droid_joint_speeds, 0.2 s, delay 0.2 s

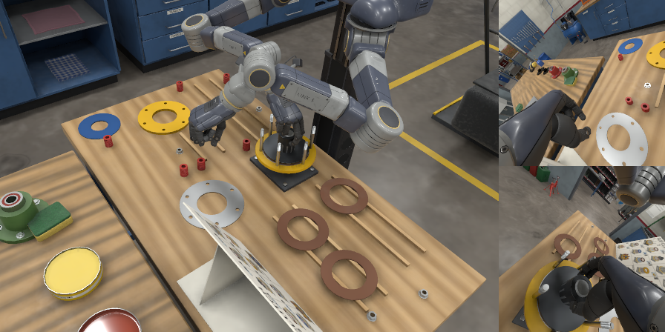R joints -3 73 -83 95 71 -62 3, 301 193 131, 1 0 -100, -6 100 0, 45, tips 15 17 124, 24 77 125, 6 76 126, -10 43 56, -22 42 51. L joints 49 80 -65 87 75 -77 4, 573 214 238, 0 0 -100, -88 48 0, 6, tips 15 -32 124, 16 -61 125, 6 -44 74, -10 -40 66, -19 -34 60. Torso joints 621. Base. Camera 917 895 896, -41 -59 -70, -84 54 4

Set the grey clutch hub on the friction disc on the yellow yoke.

[0.00, 0.00, 0.00, 0.00, 0.00, 0.00, 0.00, 0.52, -0.008, -0.118, 0.026, 0.007, 0.063, 0.010, 0.001, 0.066, 0.018, 0.000, 0.000, 0.000, 0.000, 0.000, 0.000, 0.00, 0.00, 0.00, 0.00, 0.00, 0.00, 0.00, 0.95, 0.000, 0.000, 0.000, 0.000, 0.000, 0.000, 0.000, 0.000, 0.000, 0.000, 0.000, 0.000, 0.000, 0.000, 0.000, 0.000, 0.000, 0.000, 0.00]
